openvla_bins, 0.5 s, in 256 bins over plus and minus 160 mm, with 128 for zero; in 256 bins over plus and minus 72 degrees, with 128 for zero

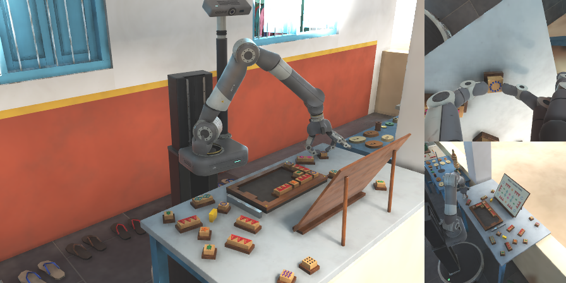R 537 52 1888, 26 89 37, 96 -27 -2, 25, tips 0 -25 158, 30 123 158, 0 23 160, -30 119 162. Base. Camera 1652, -2 -93 -36

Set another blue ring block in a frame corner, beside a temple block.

122 99 109 128 126 127 16 128 130 127 128 118 135 128 126 126 128 119 136 128 128 128
